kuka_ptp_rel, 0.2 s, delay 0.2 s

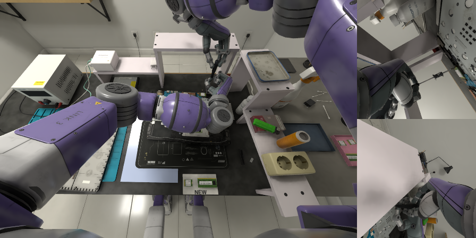R joints 131 1 -124 53 97 -115 102, 544 -137 205, -54 -18 -83, 30 -95 1, 10, tips 15 34 124, 24 59 125, 7 59 126, -10 40 65. L joints 90 -2 -104 88 -29 -86 20, 549 -135 137, 89 43 -11, -44 89 -9, 0, tips 17 -38 106, 19 -56 109, 7 -45 63, -10 -43 56. Torso joints 382. Base. Head 0 63. Camera 164 0 501, 46 0 -89, 0 -100 0

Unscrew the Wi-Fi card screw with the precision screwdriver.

R: GRIP(0.0)
R: SET_thumb({thumb_x 0.2, thumb_y 4.0, thumb_z -1.2})
R: SET_index({index_x -0.2, index_y -2.4, index_z -0.6})
R: SET_middle({middle_x -0.2, middle_y -3.1, middle_z -0.5})
R: SET_ring({ring_x 0.0, ring_y 0.0, ring_z -1.0})
L: GRIP(0.1)
